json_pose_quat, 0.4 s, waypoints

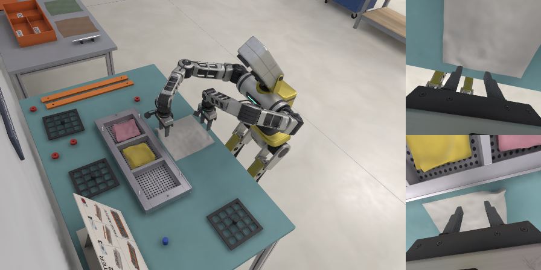R 543 -158 70, 0 0 -100, 1 -100 0, 49. L 323 -96 69, 0 1 -100, 1 -100 -1, 50. Base. Camera 1074 847 1267, -42 -54 -73, -84 53 9
{"right": {"position": [0.543, -0.158, 0.070], "rotation": [0.002, 1.000, 0.004, 0.000], "gripper": 0.049}, "left": {"position": [0.323, -0.096, 0.069], "rotation": [0.003, -1.000, -0.005, -0.001], "gripper": 0.050}, "base": [0.000, 0.000, 0.000]}

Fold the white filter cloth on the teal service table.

{"right": {"position": [0.544, -0.128, 0.023], "rotation": [0.001, 1.000, 0.004, 0.001]}, "left": {"position": [0.321, -0.136, 0.023], "rotation": [0.001, -1.000, -0.004, -0.001]}}
